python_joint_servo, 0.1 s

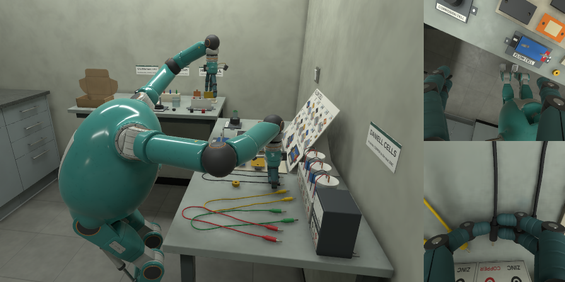R joints 101 79 -63 99 -88 91 155, 549 -303 0, 9 -3 -100, 36 93 1, 8, tips 0 -13 130, 12 11 130, -12 11 131. L joints 145 81 -78 97 -58 114 -35, 437 249 242, -1 0 -100, 0 -100 0, 126, tips 0 75 145, 12 -74 147, -12 -74 147. Torso joints 379. Base. Camera 123 -1148 535, 21 91 -37, 98 -22 0
right.servo_j([1.761, 1.381, -1.107, 1.723, -1.540, 1.587, 2.701])
right.gripper.move(0.008)
right.move_thumb(0.000, -0.013, 0.130)
right.move_index(0.012, 0.011, 0.130)
right.move_middle(-0.012, 0.011, 0.131)
left.servo_j([2.534, 1.408, -1.358, 1.698, -1.009, 1.983, -0.608])
left.gripper.move(0.126)
left.move_thumb(0.000, 0.075, 0.145)
left.move_index(0.012, -0.074, 0.147)
left.move_middle(-0.012, -0.074, 0.147)
torso.move(0.379)
base.move(0.000, 0.000, 0.000)

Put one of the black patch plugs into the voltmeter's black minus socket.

right.servo_j([1.758, 1.381, -1.110, 1.723, -1.542, 1.585, 2.700])
right.gripper.move(0.007)
right.move_thumb(0.000, -0.011, 0.127)
right.move_index(0.012, 0.009, 0.129)
right.move_middle(-0.012, 0.007, 0.129)
left.servo_j([2.535, 1.407, -1.358, 1.696, -1.009, 1.983, -0.608])
